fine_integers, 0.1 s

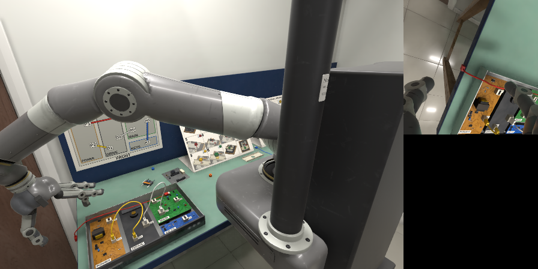R 439 567 908, 13 -28 -95, 37 -88 31, 123, tips 0 -76 176, 30 125 157, 0 70 178, -30 123 159. Base. Camera -227 402 1380, 82 -44 -37, -49 -87 -5
43858,56678,90750,27755,5666,1028,12304,0,-7589,17614,3035,12461,15699,0,7045,17825,-3034,12284,15872,0,0,0

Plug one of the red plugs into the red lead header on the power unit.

44033,56611,90515,27052,9006,262,10711,0,-6889,17614,3034,12439,15633,0,5945,17825,-3034,12505,15658,16,0,3
